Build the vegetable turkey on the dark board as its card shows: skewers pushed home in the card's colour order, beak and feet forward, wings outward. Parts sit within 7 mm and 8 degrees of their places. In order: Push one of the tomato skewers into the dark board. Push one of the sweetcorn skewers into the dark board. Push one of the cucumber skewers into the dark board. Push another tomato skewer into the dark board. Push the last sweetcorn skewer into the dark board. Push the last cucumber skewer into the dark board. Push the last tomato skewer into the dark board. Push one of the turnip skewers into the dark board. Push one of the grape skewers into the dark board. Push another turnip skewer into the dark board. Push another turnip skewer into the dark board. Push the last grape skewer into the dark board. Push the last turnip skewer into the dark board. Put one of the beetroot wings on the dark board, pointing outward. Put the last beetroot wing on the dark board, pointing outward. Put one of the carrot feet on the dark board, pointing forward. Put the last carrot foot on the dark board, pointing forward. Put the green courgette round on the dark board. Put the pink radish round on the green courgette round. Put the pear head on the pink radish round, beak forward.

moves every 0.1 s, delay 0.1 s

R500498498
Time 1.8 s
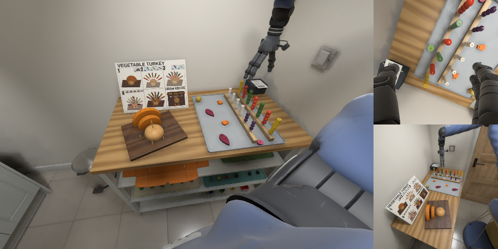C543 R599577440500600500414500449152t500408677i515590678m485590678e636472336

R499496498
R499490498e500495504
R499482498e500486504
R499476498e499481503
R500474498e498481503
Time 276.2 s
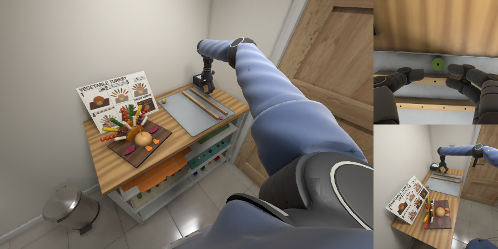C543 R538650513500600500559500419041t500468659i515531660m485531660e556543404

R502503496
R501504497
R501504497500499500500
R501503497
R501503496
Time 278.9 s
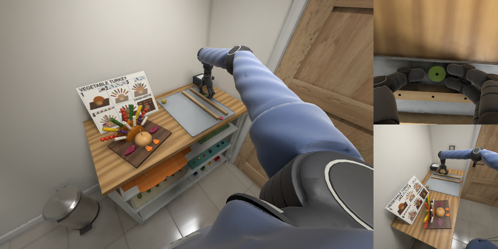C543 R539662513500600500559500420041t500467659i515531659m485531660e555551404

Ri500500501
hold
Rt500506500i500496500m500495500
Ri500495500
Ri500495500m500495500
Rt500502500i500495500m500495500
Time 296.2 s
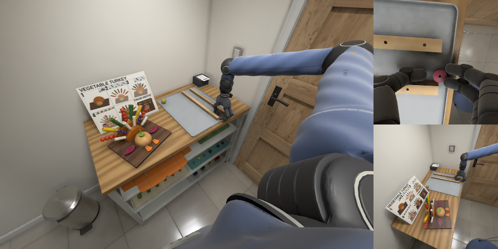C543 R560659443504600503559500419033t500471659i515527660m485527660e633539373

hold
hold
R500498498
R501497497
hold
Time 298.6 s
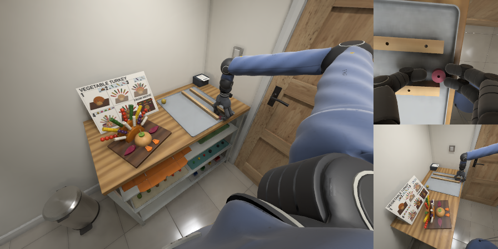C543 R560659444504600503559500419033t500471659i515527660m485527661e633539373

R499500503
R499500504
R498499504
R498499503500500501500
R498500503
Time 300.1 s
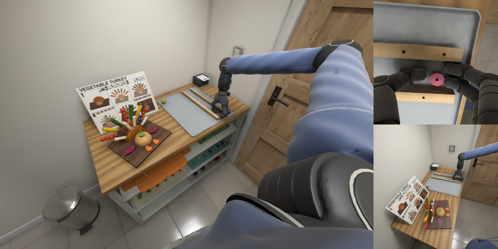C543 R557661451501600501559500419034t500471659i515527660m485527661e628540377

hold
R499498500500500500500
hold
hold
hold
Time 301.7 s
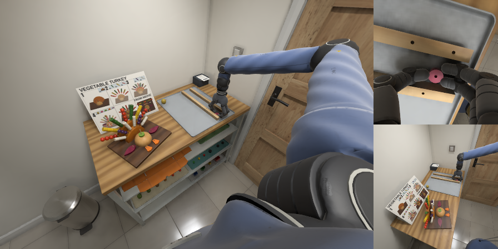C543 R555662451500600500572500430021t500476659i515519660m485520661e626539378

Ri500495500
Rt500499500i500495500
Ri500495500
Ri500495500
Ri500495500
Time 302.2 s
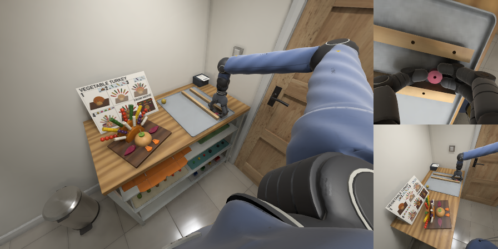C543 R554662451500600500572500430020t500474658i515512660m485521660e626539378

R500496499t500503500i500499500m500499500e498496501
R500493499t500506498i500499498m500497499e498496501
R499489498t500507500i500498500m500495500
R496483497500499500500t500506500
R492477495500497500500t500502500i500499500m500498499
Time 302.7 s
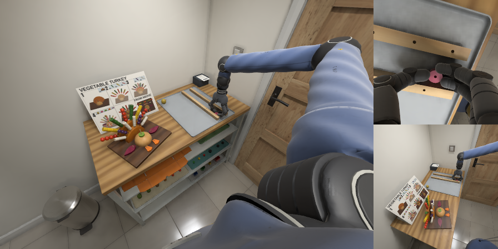C543 R554659451500600500572500430014t500478659i515508660m485521661e627538378

R482477489500494500500t500503497i500499498m500496497
R472480484500492500500t500505496i500497497m500494496
R462484480500489500500t500507497i500496499m500494498e485490509
R456489477499487500500t500505499
R464491480499489500500t500503500i500497500
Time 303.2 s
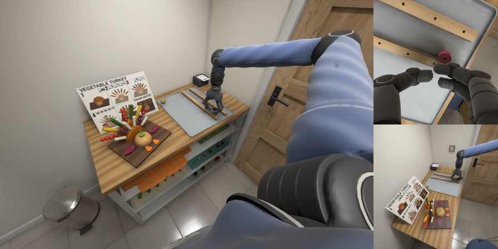C543 R540649444499600500582501442002t500485656i515504658m485515658e624533379

R483495490t500502503i500503502m500498502
R497498497500499500500t500503503m500498502
Rt500503502m500497501
Rt500505500m500496500
Rm500495500
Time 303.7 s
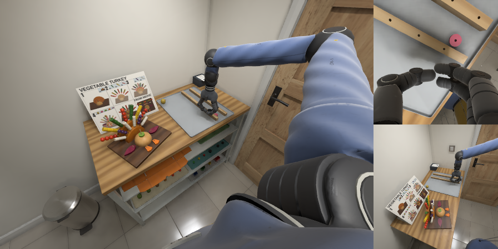C543 R533647440500600500586500449000t500489659i515506660m485511660e619532382

R501498499t500493500i500509500m500505500
R506499502500502500500t500483501i500517500m500515500
R513500506500505500500t500481500i500518500m500518500
R523501511500508500500t500487500i500514500
R530503514501510500500
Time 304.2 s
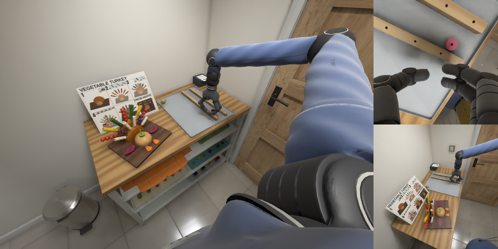C543 R538648442500600500583500444027t500474659i515523660m485524660e621532381

R531504515501510500500t500498500
R527504513500509500500e508504495
R517503508500506499500
R508501504501503499500
R503500500
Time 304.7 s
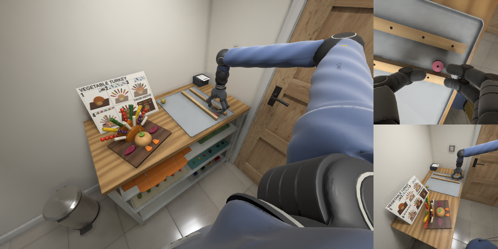C543 R551651449500600500573500432035t500470659i515528660m485528660e626535377

hold
hold
hold
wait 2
R500500499
R500502499500501500500
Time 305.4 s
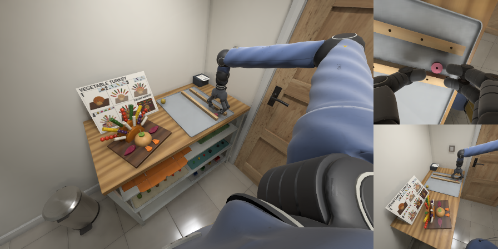C543 R552651450500600500573500432035t500470659i515528660m485528660e627535377

R500503499
R500503499500501500500
R500503499
R500503499500501500500
R500503499
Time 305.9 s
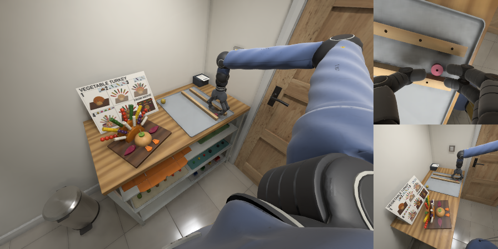C543 R552654450500600500572500430035t500470659i515528660m485528660e626536378

R500504498
R500504498
R500503498
R500503499
R499504499
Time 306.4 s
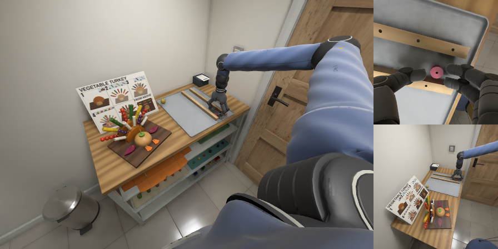C543 R552657450500600500571500430035t500470659i515528660m485528660e626537378

R499504498
R500503498
R500503498
R500503499
R499503499
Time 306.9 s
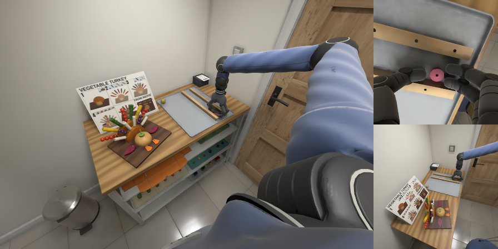C543 R552660450500600500571500430035t500470659i515528660m485528660e626538378

R499504498
hold
hold
R500498499
hold
hold
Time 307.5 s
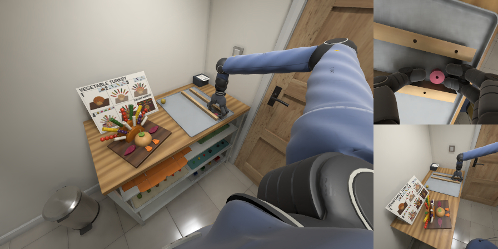C543 R552662450500600500571500430035t500470659i515528660m485528660e625539379

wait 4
Rt500507500i500496500m500495500
hold
Ri500496500m500495500
Ri500496500m500495500
Rt500498500i500496501m500499500
Rt500497500i500496501m500501500
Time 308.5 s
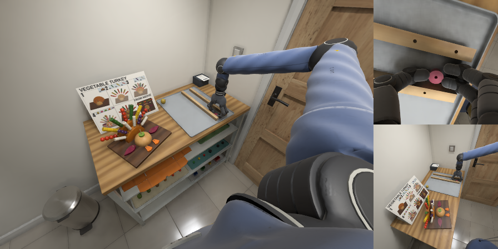C543 R552662450500600500571500430024t500477659i515524660m485522660e625539379

Ri500495500
Ri500495500
Ri500495500
Ri500495500
Ri500495500
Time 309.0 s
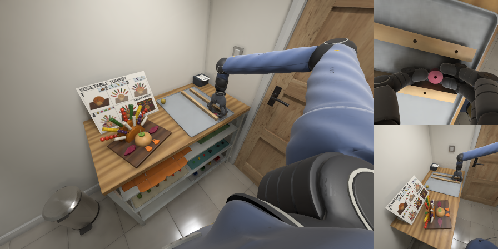C543 R552662450500600500571500430023t500474659i515517660m485523660e625539379

Ri500495500
Ri500495500
Ri500495500
Rt500504499i500499499m500498499
R500497498t500503500i500499500m500499500
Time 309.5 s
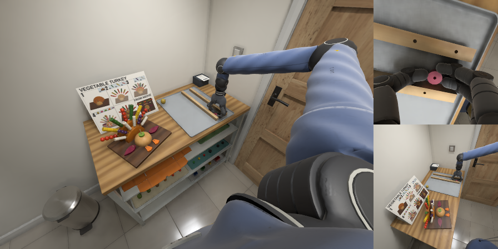C543 R552662450500600500571500430020t500474659i515509660m485523660e625539379

R500495498t500507500i500498500m500495500
R500492499t500502500i500499500m500499500
R500488499t500503499i500499499m500498499
R500479499t500504497i500497498m500496497
R500471498t500506497i500497498m500495497e501490498
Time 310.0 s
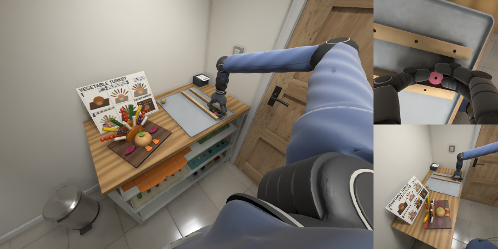C543 R552659450500600500571500430014t500478659i515507660m485522661e626538378

R498467498i500497498
R496467497500499500500t500506498i500497499m500493498
R489472493500497500500
R479478489500494500500t500506497i500498500
R467484483499490499500t500507497m500491497
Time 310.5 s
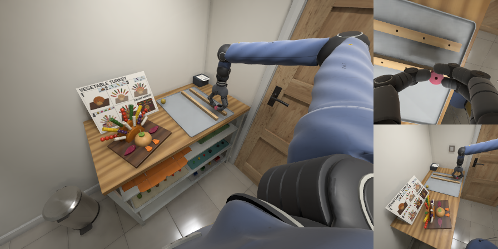C543 R550643449499600501573501432011t500479659i515504658m485522660e628533376

R459489478499487499500e480489512
R455492476500486500500e479489512
R454493475500486501500e479492512
R454493475499486500500e475493514
R454493475499486500500e474493514
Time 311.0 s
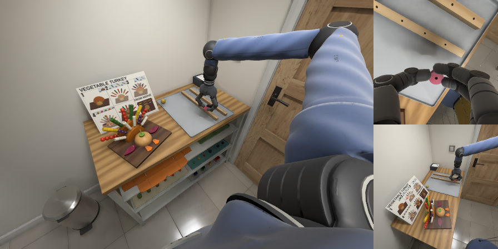C543 R528638438500600501587500451011t500480659i515504659m485522661e618528382

R454493475500485501500e473493513
R454493475500485501500e471492513
R454493475500486501500e468492513
R454493475499486500500e467493513
R454493475499486500500e466492512
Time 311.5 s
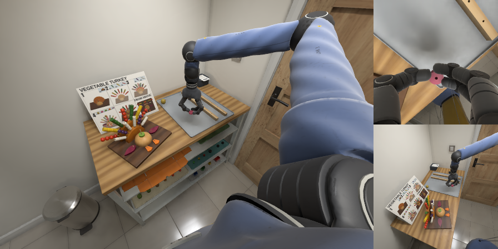C543 R503635424500600501597500477011t500480659i515504659m485522661e601522390

R454493475500486501500e462482509
R454493475500486501500e460477507
R454492476500486501500i500500501m500491496e460484507
R454493475500485501500e461492507
R454494475499485501500e460494506
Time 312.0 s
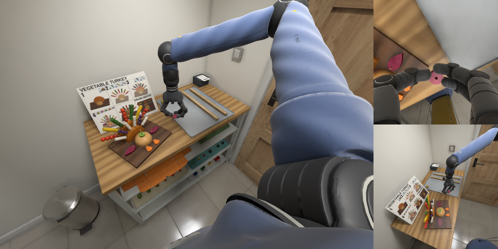C543 R477632411500600501600500505011t500480659i515504659m485523661e578512395

R455494475499486500500
R455493475500486500500
R454493475500486501500
R454493476500486501500e458494501
R456494476500486501500e458494499
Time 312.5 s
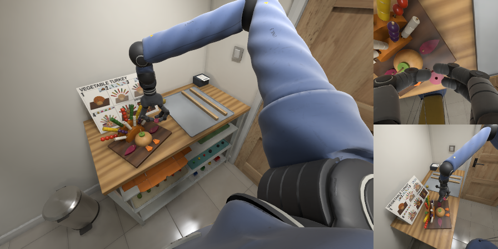C543 R452629398500600500595500532011t500480659i515504659m485523661e554507397

R459497478500488501500e461497498
R469503483500491500500
R479506488500493500500
R490507493
R497506497500499501500
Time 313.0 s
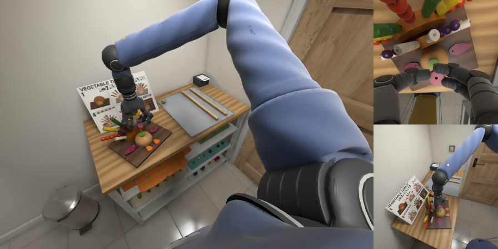C543 R433629388500600500586499551011t500480659i515504659m485523661e534505397

hold
R500500498
hold
hold
R499499499
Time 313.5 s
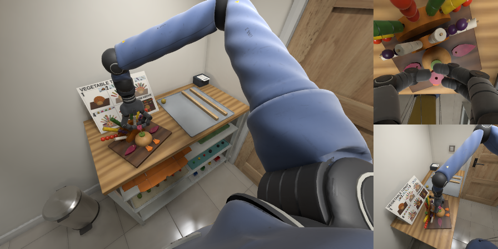C543 R432631387500600500585500552011t500480659i515504659m485523661e533507397

R499501500
R499502500
R500503500
R500504499
R500505498
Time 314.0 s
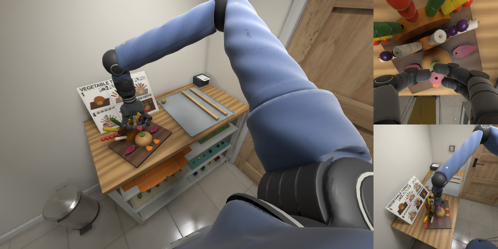C543 R432633388500600500585500552011t500480659i515504659m485523661e533508397

R500504498
R500504498
R499504498
R499504498
R500504498
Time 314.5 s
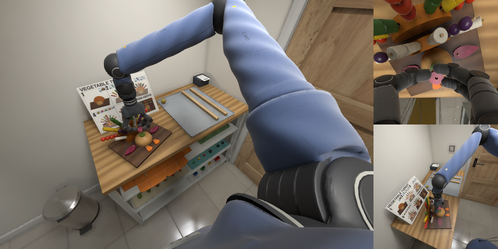C543 R432636388500600500585500552011t500480659i515504659m485523661e532510398

R500504498
R499504499
R499504499
R500504498i500501501m500490495
R500504498
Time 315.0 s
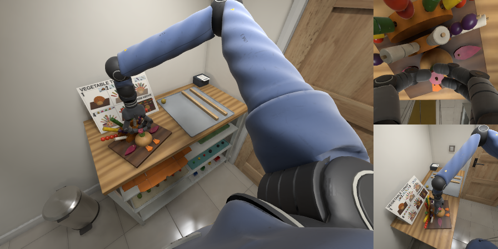C543 R432639388500600500585500552011t500480659i515504659m485523661e532511398

R500504498
R499504499
R499504499
R500504498
R500503498
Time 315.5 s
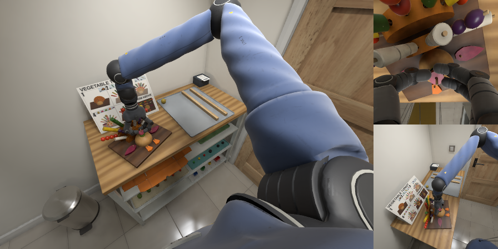C543 R432642388500600500585500552011t500480659i515504660m485523660e531514399

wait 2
Rm500491496
Rt500503498m500496498
Rt500499500m500501500
Rt500498500i500502500m500502500
Rt500497500i500503500m500503500
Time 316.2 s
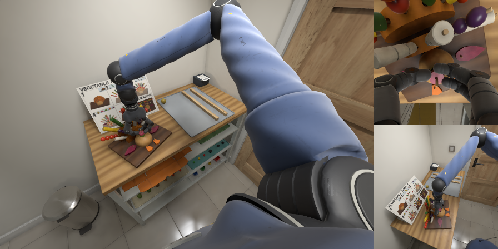C543 R432643388500600500585500552012t500480659i515504660m485524661e531514399

Rt500496500i500505500m500503500
Rt500493500i500513500m500507500
Rt500496499i500516499m500505499
Rt500499499i500515500m500501499
Rt500501500i500509501m500496500
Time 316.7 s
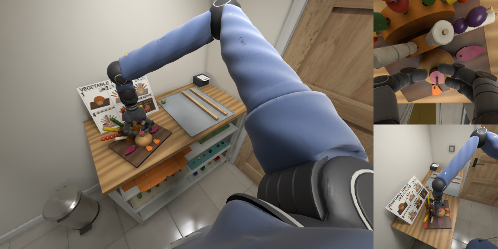C543 R432643388500600500585500552028t500473659i515516659m485530661e531514399

Ri500504501m500494500
R499495499m500496500
R499490499
R501483499
R503476500t500498500i500502500m500502500e505485496
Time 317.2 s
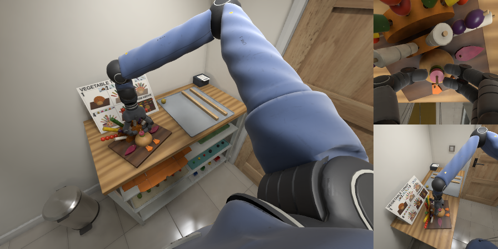C543 R432641388499600500585500552029t500473659i515525660m485525660e531513399

R510475504500503499500t500491500i500509500m500509500e512485497
R518479510500505499500
R528487519500507500500
R534494527500510500500
R533497534500511500500
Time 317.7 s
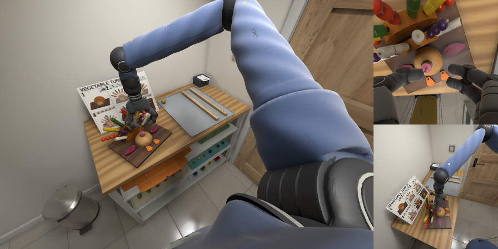C543 R440631393500600501589500546045t500465659i515533660m485533660e542507398

R526498540500511499500e524504501
R519499544500512499500e514503500
R514499548501512499500
R513498549501511499500
R513498550501511500500
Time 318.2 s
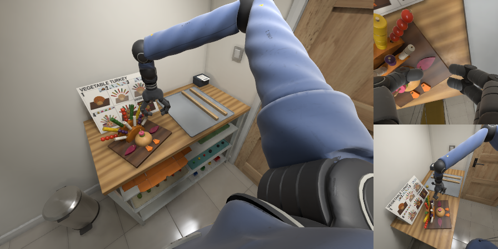C543 R453630417500600500597500525047t500464659i515534660m485534660e554509398

R514499550501511500500
R513498550501512500500
R512498549501512500500
R512498549501511499500e488505502
R511499550502511499500
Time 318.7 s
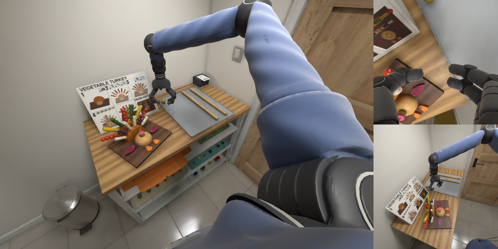C543 R461630446500600499600500503047t500464659i515534660m485534660e555513399

R510500549502511500500
R506504548502511500500
R500509547502511499500
R494515546502512499500
R488519545502512500500
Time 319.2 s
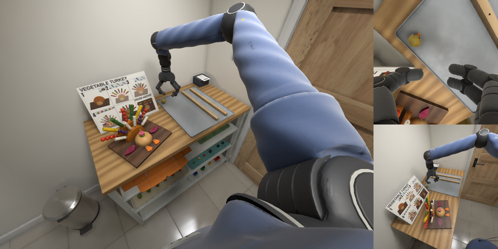C543 R465633474500600499598500481047t500464659i515534660m485534660e542519401

R484519538502510500500
R481517529502509499500
R477512513502507499500
R473507497502504500500
R477504490
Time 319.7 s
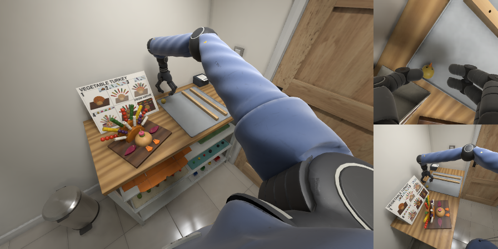C543 R457643492501600499593499463047t500464659i515534660m485534660e514535399

R485503490
R493501493
R497500496
R499499497
hold
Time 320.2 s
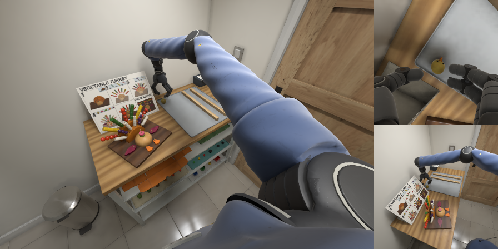C543 R450645490500600500592500462047t500464659i515534660m485534660e511536399

hold
R501501497500499500500
R502505496500498500500
R502510494500498500500
R502514494500497500500
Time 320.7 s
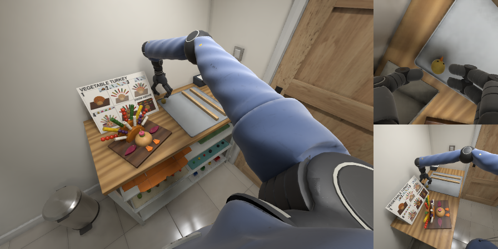C543 R450646489500600500593500463047t500464659i515534660m485534660e512537399

R502516495500497500500
R501516497
R500515497
R500514497t500501500i500498500m500498500
R500510498t500504500i500495500m500495500
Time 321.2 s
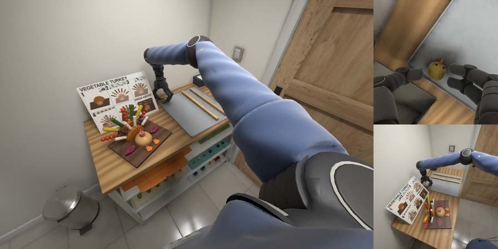C543 R450656488500600500594500466047t500464659i515534660m485534660e513542400

R500506498m500495500
R500502497t500504500i500495500m500495500
R500500497t500505500i500495500m500495500
R501499498i500495500m500495500
Rt500504500i500495500m500495500
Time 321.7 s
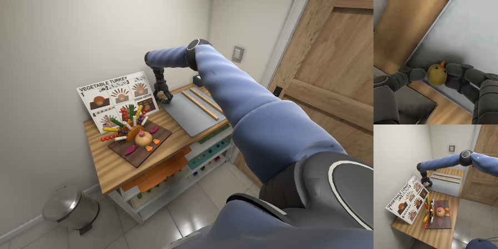C543 R450660488500600500594500466035t500470659i515527660m485528660e512544400

Rt500498500i500495500m500499500
Rt500499499i500500499
Rt500502498i500499499m500498499
Rt500505498i500499499m500497499
R500497498
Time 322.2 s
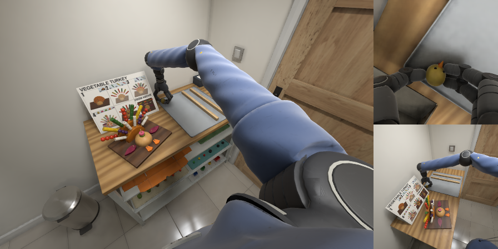C543 R450660488500600500594500466031t500471658i515524660m485525660e512544400

R500496498t500504499i500496499m500496499
R500494497t500504499
R500491497m500495498
R501482497500501500500t500505498i500496499
R502472495500503500500
